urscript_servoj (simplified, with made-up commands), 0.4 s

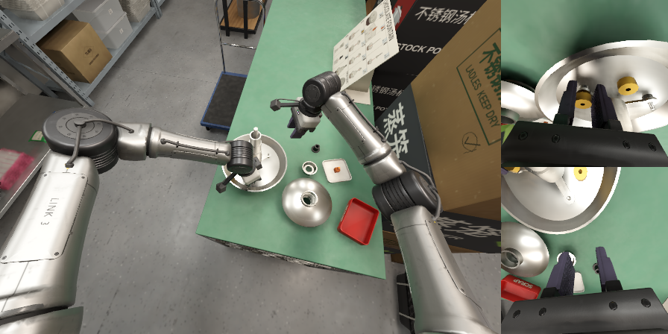R joints 62 20 -53 73 66 -99 -60, 621 -124 189, -4 19 -98, 98 20 0, 33. L joints 86 19 -116 100 75 -54 27, 483 18 91, 10 -17 -98, 86 52 0, 24. Torso joints 469. Base. Camera 221 4 716, 43 3 -90, 6 -100 0
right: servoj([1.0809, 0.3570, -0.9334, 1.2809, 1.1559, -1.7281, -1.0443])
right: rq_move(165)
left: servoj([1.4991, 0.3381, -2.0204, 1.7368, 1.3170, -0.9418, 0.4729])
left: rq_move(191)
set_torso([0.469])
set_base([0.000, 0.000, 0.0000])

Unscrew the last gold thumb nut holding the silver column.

right: servoj([1.0818, 0.3559, -0.9333, 1.2797, 1.1560, -1.7283, -1.0442])
left: servoj([1.4599, 0.3065, -1.9734, 1.7668, 1.1694, -1.0940, 1.2299])
left: rq_move(255)
set_base([0.000, 0.000, -0.0003])
